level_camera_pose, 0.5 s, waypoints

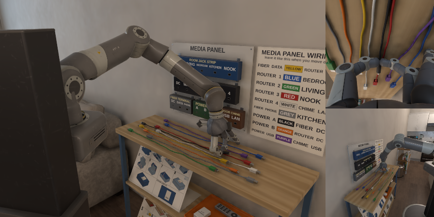R 253 574 1020, 16 98 -9, 61 -3 79, 0, tips 0 -12 156, 30 118 163, 0 10 158, -30 116 164. Base. Camera 582, -1 33 95, 100 3 0
R563643505516598491561497579000t500500500i500500500m500500500r500500500 B500500500

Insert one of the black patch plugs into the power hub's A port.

R563637505516598491561497579000t500513492i500485510m500479487r500489507
